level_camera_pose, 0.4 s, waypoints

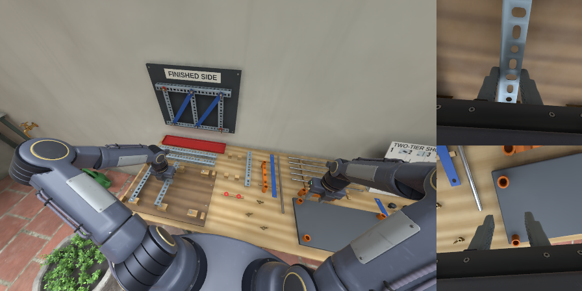R 427 633 270, 0 100 0, 96 0 -30, 44. L -273 707 400, 0 100 0, 98 0 -20, 30. Base. Camera 1593, 0 73 68, 100 0 0
R607658318500600500596500470044 L432677350500600500598500480030 B500500500

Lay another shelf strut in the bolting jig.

L432678350500600500598500480000
